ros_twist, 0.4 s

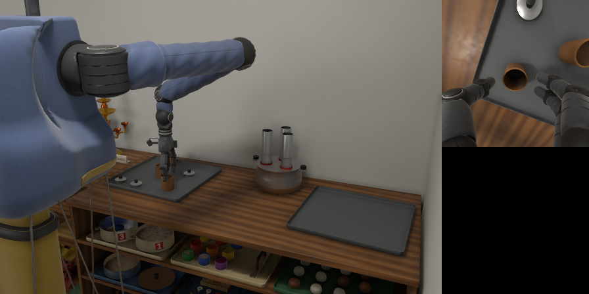R 657 -23 86, 0 -1 -100, 94 35 0, 80, tips 0 -52 177, 15 51 178, -15 51 178. Base. Camera -838 -1066 823, 84 43 -32, 46 -89 -1

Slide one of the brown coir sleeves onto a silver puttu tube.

twist: {linear: {x: -0.001, y: 0.003, z: -0.056}, angular: {x: 0.00, y: 0.00, z: 0.00}}
gripper: {position: 0.069}
thumb: {thumb_x: 0.000, thumb_y: 0.015, thumb_z: -0.005}
index: {index_x: 0.000, index_y: -0.014, index_z: -0.006}
middle: {middle_x: 0.000, middle_y: -0.013, middle_z: -0.005}
cmd_vel: {linear: {x: 0.000, y: 0.000}, angular: {z: 0.000}}
